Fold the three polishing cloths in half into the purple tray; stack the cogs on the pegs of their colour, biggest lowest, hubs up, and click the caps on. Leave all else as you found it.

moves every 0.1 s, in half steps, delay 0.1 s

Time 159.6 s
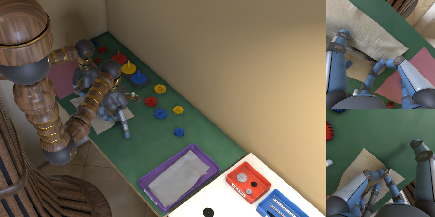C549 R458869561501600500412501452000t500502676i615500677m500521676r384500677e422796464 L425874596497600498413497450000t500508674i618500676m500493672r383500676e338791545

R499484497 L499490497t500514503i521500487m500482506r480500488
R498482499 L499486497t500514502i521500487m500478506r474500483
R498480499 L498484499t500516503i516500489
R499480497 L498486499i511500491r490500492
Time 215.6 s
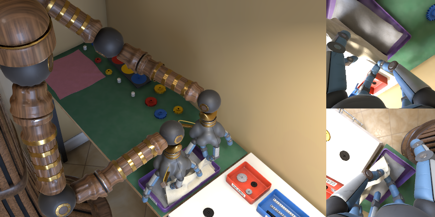C549 R518852464505599489452512587000t500502676i615500677m501521676r384500677e428790413 L551849498506599490448511585000t500501678i616500677m499484676r384500677e457757554

R491504509 L489506510
R492502507 L491504509498500499500
L496500505
R497500501498500499500
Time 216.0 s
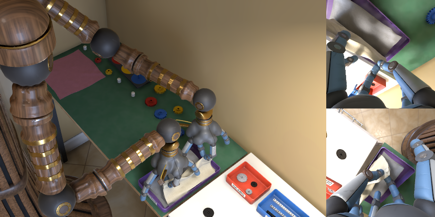C549 R516853466506599487452514587000t500502676i615500677m501521676r384500677e428790414 L549851500508599489448513584000t500501678i616500677m499484676r384500677e453760557

hold
hold
hold
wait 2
R496500505 L494500504
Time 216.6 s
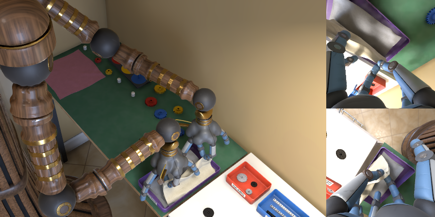C549 R516853466506599487452515586000t500502676i615500677m501521676r384500677e428790414 L549851501507599489448513584000t500501678i616500677m499484676r384500677e453761557

R492504507 L489504508498500499500
R489508510499498497500 L488508512498498499500
R485510513 L486510515498498499500
R484510515498498499500 L484512515498498499500
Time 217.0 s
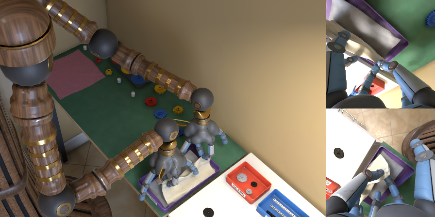C549 R515855468507599486451516586000t500502676i615500677m501521676r384500677e428790413 L547853502508599488447514584000t500501678i616500677m499484676r384500677e451762559

R487512514498498499500 L484514515496498498500
R487512514498498499500 L486512515
R487510514498498499500 L486510515
R487510514498498499500 L484512515498498499500
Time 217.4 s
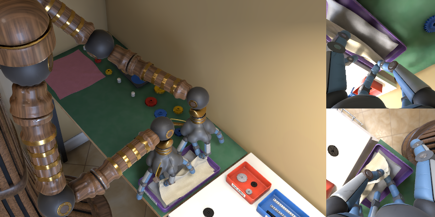C549 R512858471508599485450517585000t500502676i615500677m501521676r384500677e428790413 L544856505509599486447516583000t500501678i616500677m499484676r384500677e448766562

R485510513 L484512515
R485510513498498499500 L484512515499500497500
R485512513 L484512515499500497500
R487512514 L484512515498498499500
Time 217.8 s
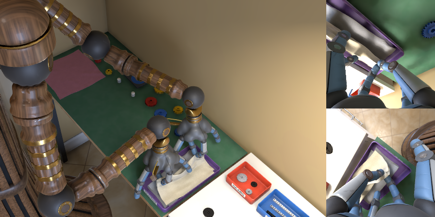C549 R510861474509598484449519584000t500502676i615500677m501521676r384500677e428790413 L542859509510598485446518582000t500501678i616500677m499484676r384500677e443770565

R487510514 L485512513
R487510514499498497500 L487512514
R490508511 L487510514
R492506507 L489508510
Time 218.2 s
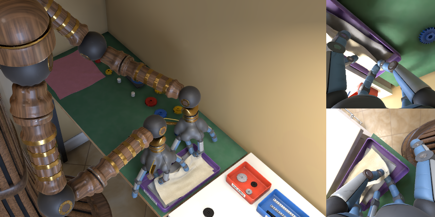C549 R507863476510598483449520584000t500502676i615500677m501521676r384500677e427790414 L539862511510598485446518582000t500501678i616500677m499484676r384500677e440773567

R493502505 L493504505
R494500504 L496500505
L496498503
hold
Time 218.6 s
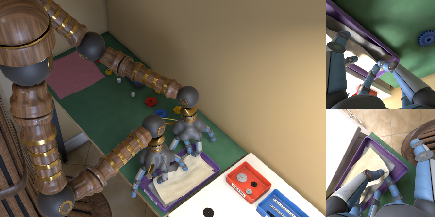C549 R507864477510598483449520584000t500502676i615500677m501521676r384500677e427790414 L538863512510598485446518582000t500501678i616500677m499484676r384500677e438774568

hold
hold
L497498501498498499500
hold
hold
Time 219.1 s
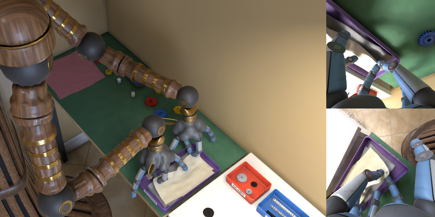C549 R507864477510598483449519584000t500502676i615500677m501521676r384500677e427790414 L538863512510598484445519581000t500501678i616500677m499484676r384500677e438774568

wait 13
Rt500506496i501500499m499488494r499500499 Lt500491494i501500500m501512493r499500500
Rt500497500i511500495m499492497r490500495 Lt500501498i510500495m501506497r490500495
Rt500486502i521500489m499499500r477500486 Lt500514501i520500489m501498501r480500489
Rt500477503i522500487m499503502r478500486 Lt500519502i518500489m501492503r482500489
Rt500480502i520500485m500506503r484500489 Lt500517502i519500487r481500487
